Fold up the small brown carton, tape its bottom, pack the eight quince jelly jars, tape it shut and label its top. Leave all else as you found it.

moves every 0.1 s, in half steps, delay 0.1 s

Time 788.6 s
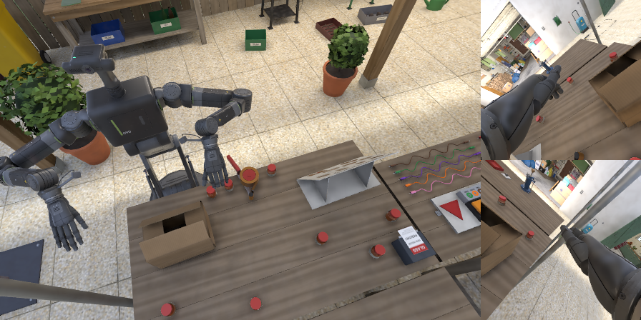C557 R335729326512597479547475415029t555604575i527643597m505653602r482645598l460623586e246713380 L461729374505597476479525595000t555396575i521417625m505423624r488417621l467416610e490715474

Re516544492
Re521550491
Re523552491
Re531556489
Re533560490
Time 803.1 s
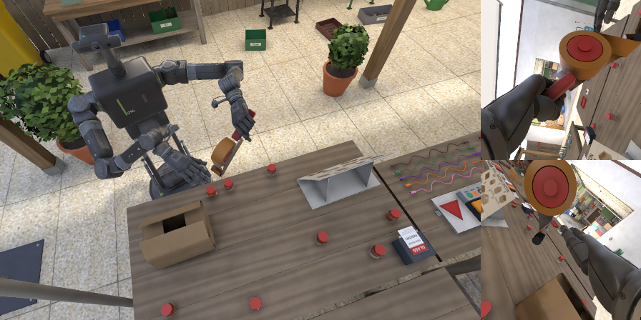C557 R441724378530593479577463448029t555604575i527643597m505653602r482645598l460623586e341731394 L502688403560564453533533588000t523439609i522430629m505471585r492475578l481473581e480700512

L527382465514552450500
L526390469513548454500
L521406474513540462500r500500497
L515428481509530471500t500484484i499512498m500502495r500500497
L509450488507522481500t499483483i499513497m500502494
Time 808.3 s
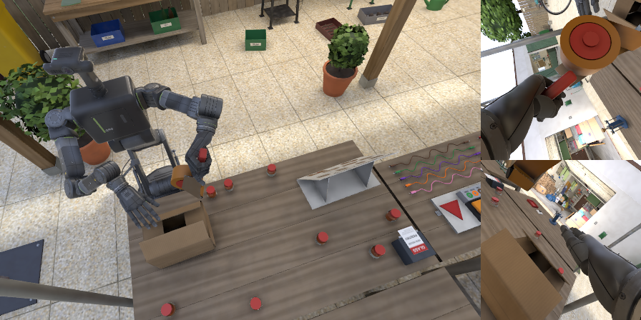C557 R396737342526593474566463435029t555604575i527643597m504653602r482645598l460623586e303748378 L466670344544546423588497548000t521433603i522430627m505471583r492473574l482473578e445697441

R496538501e513550499 L493536502e497546487
R498542501e513554499 L495540503e498552485
R498546501e512558501 L495544503e500556484
R498544501e512556501 L496542501e500552484
R496540501502500500500e513554499 L496538501e499548485
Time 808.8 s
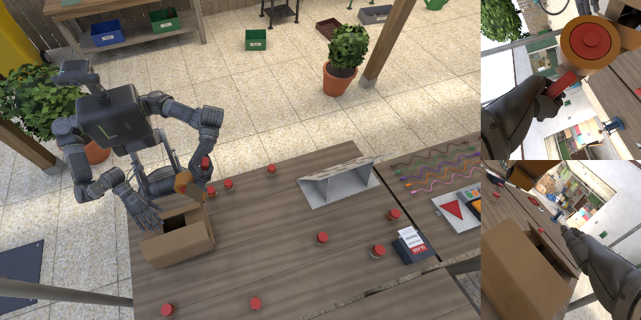C557 R396748342526593474566463435029t555604575i527643597m504653602r482645598l460623586e305762378 L466682343544546423588497548000t521433603i522430627m505471583r492473574l482473578e446711438

R495540503e515554498 L495536503e500550484
R497536503500500500500e517556498 L495534505e500552482
R497528503498500500500e519552497 L494526507e498544481
R497512503e519536498 L494510507e496528484
Re512516503 L494496507e494508490
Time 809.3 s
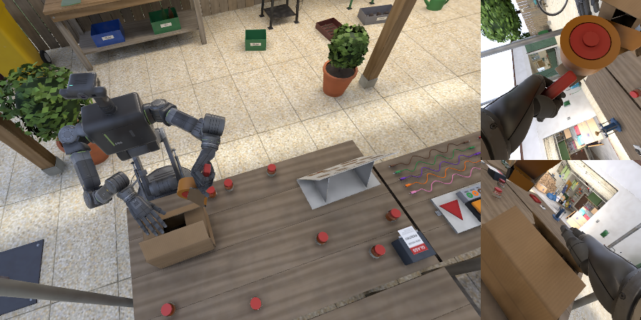C557 R395757342526593474566463435029t555604575i527643597m504653602r482645598l460623586e309775378 L466690344544546423587497548000t521433603i522430627m505471583r492473574l482473578e446723434

hold
hold
hold
hold
R512500503e501488494
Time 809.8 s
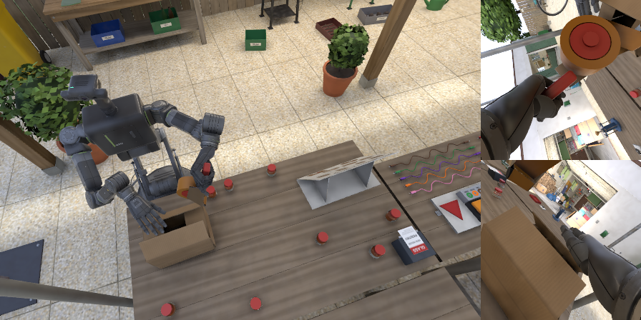C557 R395756342527593474566463435029t555604575i527643597m504653602r482645598l460623586e310775378 L466689344544546423587497548000t521433603i522430627m505471583r492473574l482473578e445723434

R527498509e503474488
R544494515e508458483
R555498518500498500500e514452485
R564504518e515450487
R558518516499498498500e513458491
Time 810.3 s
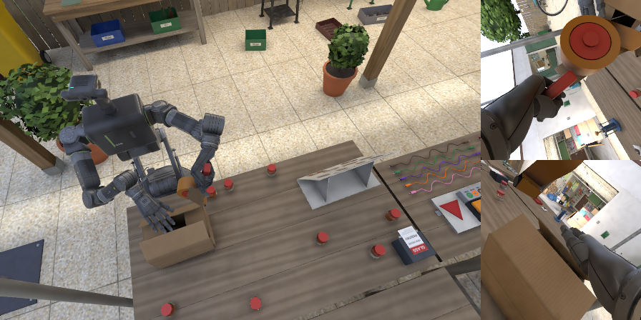C557 R407756345526593474567463435029t555604575i527643597m505653602r482645598l460623586e312765375 L466689344544546423587497548000t521433603i522430627m505471583r492473574l482473578e445722434

R538538511e495478488
R515560506497500495500e481508493
R500572500497500495500e477534501
R498574501e481544510
R498574501
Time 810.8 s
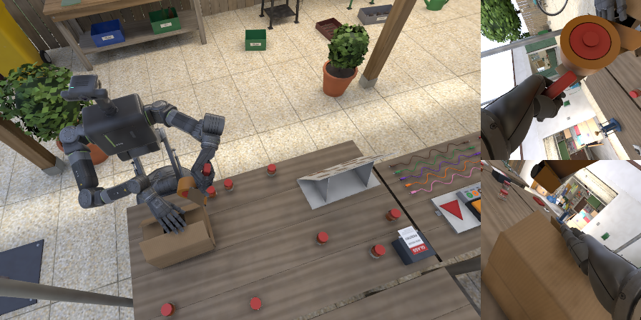C557 R413770346529591472566459437029t554605574i527645595m504653602r482645598l460623585e309767374 L466689344544546423587497548000t521433603i522430627m505471583r492473574l482473578e445722433

R498580501500500500500t499500501l500497503
R499576498t499500501l500499500
R498566500i500497504l500497503
R496552501t501499501l500502497
R495542503
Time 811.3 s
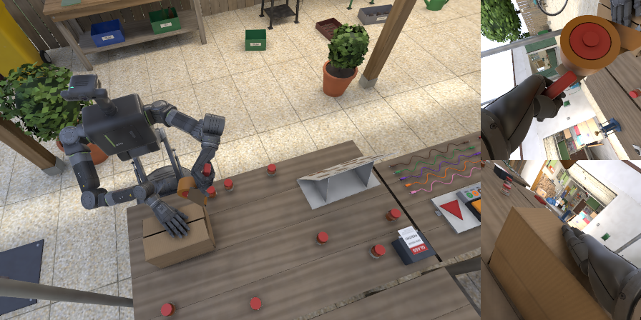C557 R413784346531591471566458437028t553605573i527644596m505654602r482645597l461621588e306775377 L466689344544546423587497548000t521433603i522430627m505471583r492473574l482473578e445722433

R496530501t503498502l499502496
Rl499501496
Ri500498502
Rt504497503i500498502m500498503l500499499
Rt504497503r501498503l500500499
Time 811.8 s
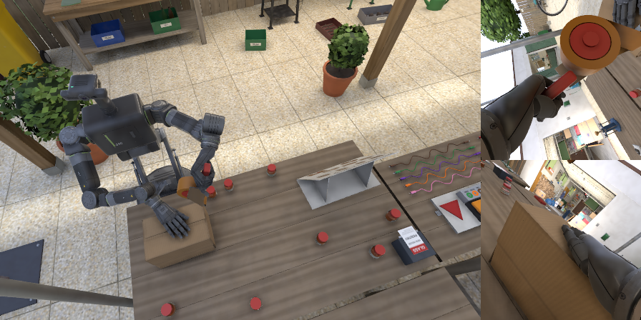C557 R413786346532590471565457437030t554605573i527645595m504655600r482647595l460623583e306777378 L466689344544546423587497548000t521433603i522430627m505471583r492473574l482473578e445722433

Rt504497503i500496504m500497504r501497503l500501500
Rt505497503m500497503r500498503l500501501 L494496501501498502500
Rr500498502 L475502494499488504500
Rt503497503i499496504m500497504r500497503l500499502 L450510484499478504500
Rt505496503i499496505m499496505r501494506 L420520472497466505500
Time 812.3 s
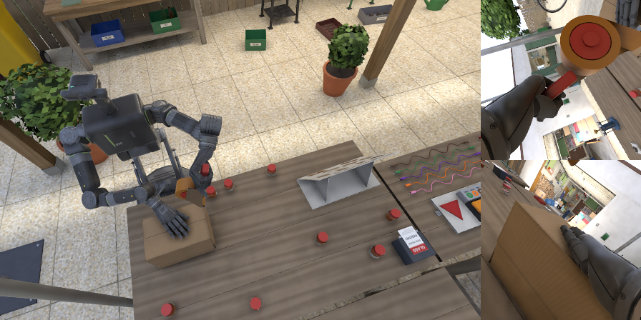C557 R413786346532590471565457437031t555604575i527644596m505655600r482646596l460624584e306777378 L462691343549546426584498555000t521433603i522430627m505471583r492473574l482473578e445726433

Rt505496502i499496505r500497503 L400522463496458507500
Ri499496505m499497503r500493506 L387522458495460505500
Rt504498501m499497503r500498501 L381518456497468503500
Rt504498500m499496504r500498501 L382512461500482500500
Rr500498500 L380506460501492496500
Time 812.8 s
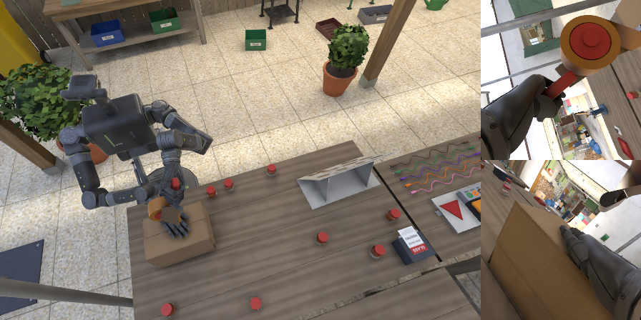C557 R413785346532590470565456438030t557603575i527643597m504654602r483645598l460623585e306777378 L437696333568544441565500576000t521433603i522430627m505471583r492473574l482473578e438731424

L381502463502498492500
Rt500499502i499497504r500496502 L382500461504500493500
Rt502499502r500497501 L380502460503500495500
Ri500497503 L382502461503500495500
Rt503498501i500497503 L380502460504500493500
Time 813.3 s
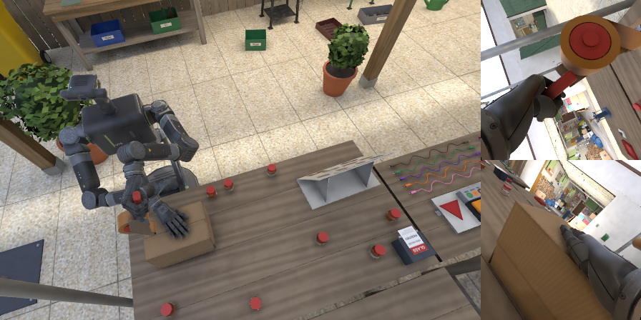C557 R413786346532590470565456438030t557604574i526644597m504654601r482644596l460623585e306777378 L408698323572540443564494577000t521433603i522430627m505471583r492473574l482473578e422727413

Rm500495505 L384506461504500493500
Rt502498502i500496504m500495506 L387524464502500490500
Rr500498503 L403550468505502489500
L424578475505502489500
Rt500498502 L445598482505500489500e484540490
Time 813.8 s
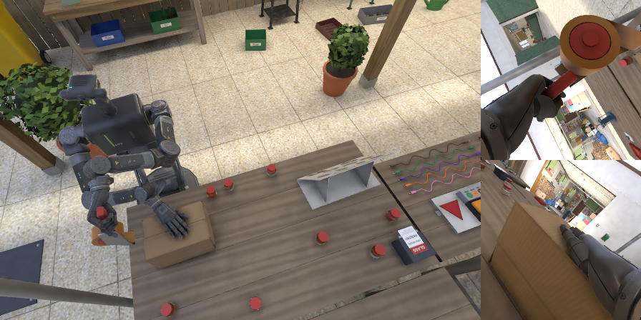C557 R413786346532590470565456438031t558603574i527644596m504654601r483644596l460623585e306777378 L382707315576535444563484576000t521433603i522430627m505471583r492473574l482473578e405727405

Ri499496505m499494506r499498504 L469602492505500489500e507538498
L484588496504500491500e512534501
Rt500499503m499494507 L496566501503502495500
Rt499499503r499497504 L500550502r500500497
Rt503498502r500497504 L501524502502500500500
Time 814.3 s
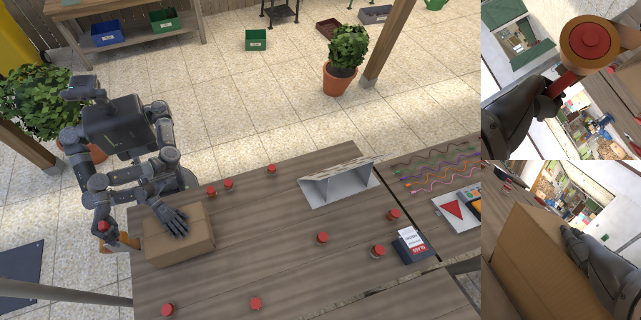C557 R413786346532590470565456438030t557603575i526644597m504654602r482645597l460623585e306777378 L378727313578529445562477575000t521433603i522430627m505471583r492473574l482473578e407736405

Rt499499502i500496504m500495505 Lr500499497
Rm500496505 Li499513497
Rm500495505
R496518501m500495505
Rt499499502
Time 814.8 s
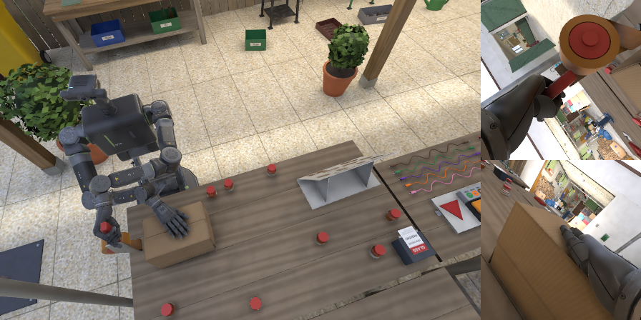C557 R413786346532590470565456438030t556603575i526643597m504654601r482645597l460623585e306777378 L378728313578530446561477575000t521433603i522430627m505471583r492472573l482473578e407736405

Rm500494506
Rt498500502 L502496500
Ri500496504 L504496501
Rt498500501 L504496501500500500500
hold
Rm501494507r501497504
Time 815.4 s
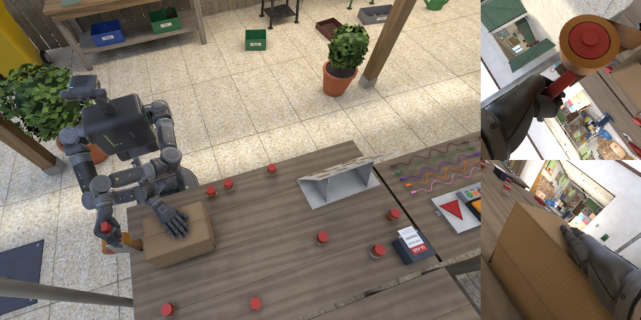C557 R413786346532590470565456438030t556604574i526643597m504654601r482645597l460623585e306777378 L379728313579529445561476575000t521433603i522430627m505471583r492472573l482473578e407736405

hold
Rt498500502i501496505r501497503 L501496502
Rt497500502 L506496508501502496500
Rt498499502r500498502 L514496512504502493500
Rm500494506r500497504 L521496515505504489500
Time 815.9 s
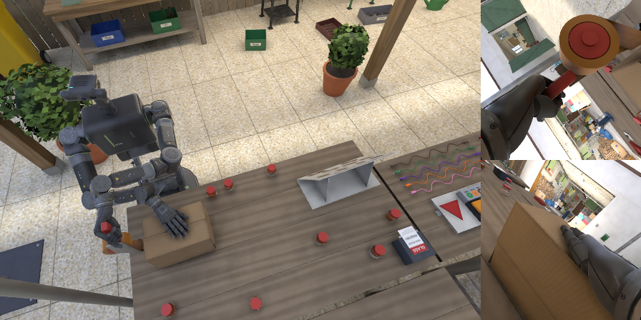C557 R413786346532590470565456438029t555604574i527644597m504654602r482645597l460623585e306777378 L379728313579527445561474575000t521433603i522430627m505470583r492472573l482473578e408736406

Ri500496504 L523494516505504487500
Rt497500502m500493506r500497503 L519494515505504489500
Rr501495505 L516494510504502491500t499487486
Rt497500502i500496504 Lt498486484
Rt496500502m500492508r500496504 Lt498486483r500499498
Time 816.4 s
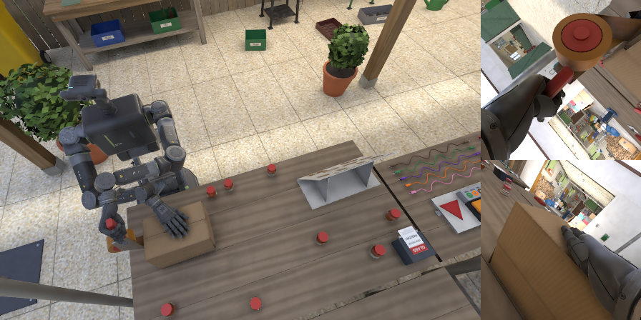C557 R413786346532590470565456438029t554604574i527643597m504653601r482645597l460623585e306777378 L383727316579522443561467572000t521431602i522427627m505470583r493472572l483474578e412736407

Lt498486482
Lt498486482l501500498
Rt496500502 Lt498486482r500499498
L505498503503500495500
Rt496500501m501492508 L507498504504500491500
Rr501497503 L507498504504500491500
hold
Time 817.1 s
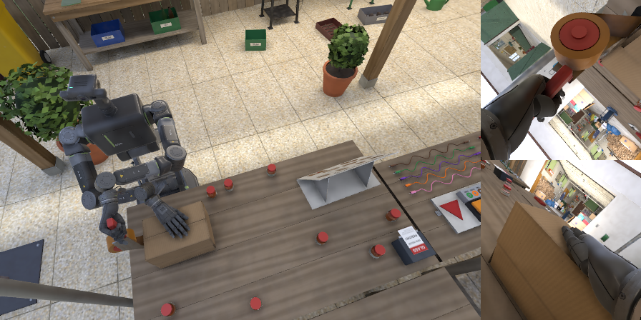C557 R413785346532590470565456438028t551605575i527643597m504653602r482645597l460623585e306777378 L384727316580521444560465572000t521430599i522426627m505470583r493471571l484474578e412736407

Rt498500501m500492509
Rt499500501r501497504
Rm500492509r501496504
Rm500494507r500497504
Rt498500501 L508494502502502492500
L508486500504504491500
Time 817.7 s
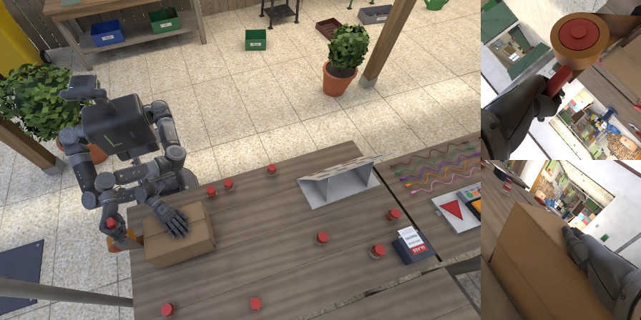C557 R413785346532590470565456438028t551605574i527643597m505653602r482645598l460623585e306777378 L384727316580521443560465572000t521429599i522425627m505470583r493471571l484474578e412736407

Rt498500501m500494506r500497503 L508474500505510489500
Rm500495506r500498502 L510460500506514485500t498487484
L515452499506518485500t499487482
Rm500495506r500497503 L520448501505518489500t499487481
Rm500494507 L530452503501518494500t499487481
